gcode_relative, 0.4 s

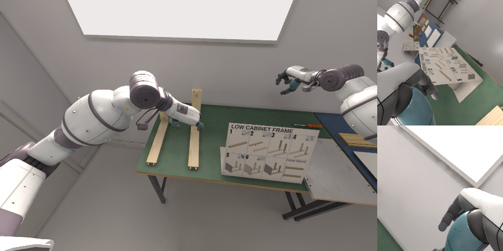R 801 -474 1159, 45 2 -89, 86 26 44, 24, tips 22 27 154, 22 88 155, 9 54 93. L 518 20 1121, 39 -3 -92, 6 100 -1, 49, tips 21 -10 153, 22 -106 155, 8 -54 93. Base. Head 2 46. Camera 124 3 1539, 69 3 -72, 4 -100 0

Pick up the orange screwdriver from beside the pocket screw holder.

T1 G91 G1 X-19.3 Y-60.5 Z-14.4 A1.9 B1.6 C-5.5 S23.4
T2 G91 G1 X0.0 Y0.0 Z0.0 A0.0 B0.0 C0.0 S49.0
